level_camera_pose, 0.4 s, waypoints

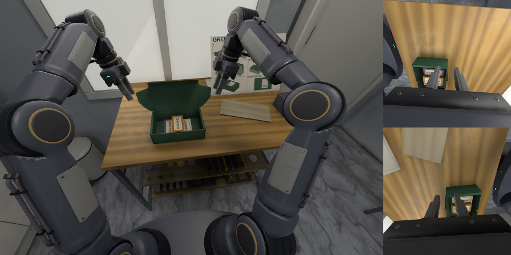R 105 319 504, -21 98 -2, 11 0 -99, 32. L -240 319 464, 21 98 2, -12 0 99, 30. Base. Camera 486, 0 74 67, 100 0 0
R526580376479598498511500401032 L440580366521598502488500599030 B500500500

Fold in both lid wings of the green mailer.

R518580376479598498513501401032 L447580367521598504487499599030
